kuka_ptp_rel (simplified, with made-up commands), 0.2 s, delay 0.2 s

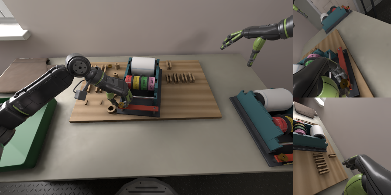R joints 83 62 -69 72 114 -67 -38, 569 -353 220, 6 19 -98, 71 68 18, 96, tips 15 -12 123, 21 106 124, 4 107 126, -12 107 121, -28 104 102. L joints 53 41 -53 104 86 -75 -36, 437 105 75, 0 0 -100, -8 100 0, 17, tips 16 -30 124, 24 -62 125, 7 -62 125, -10 -40 61, -21 -40 55. Torso joints 344. Base. Head 0 52. Camera 98 -1 546, 62 0 -78, 0 -100 0

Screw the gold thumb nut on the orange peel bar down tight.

R: PTP_REL {A1 0.01, A2 0.05, A3 0.00, A4 0.10, A5 -0.01, A6 0.02, A7 0.05}
L: PTP_REL {A1 4.15, A2 -5.98, A3 -2.42, A4 -9.65, A5 5.37, A6 -11.72, A7 -20.31}
L: GRIP(1.0)
L: SET_ring({ring_x 0.1, ring_y -0.4, ring_z -1.3})
L: SET_little({little_x -0.1, little_y -0.6, little_z -1.0})
